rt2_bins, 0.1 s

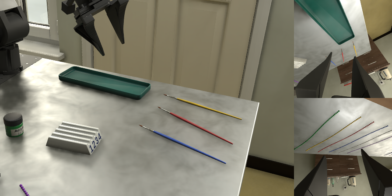R 324 -332 123, 50 25 -83, -45 89 0, 75. L 326 296 103, 57 -3 -82, 61 69 39, 46. Camera 595 -363 355, -24 85 -46, 95 29 5

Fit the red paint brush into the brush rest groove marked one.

0 128 128 128 128 128 128 0 145 122 128 121 130 132 139
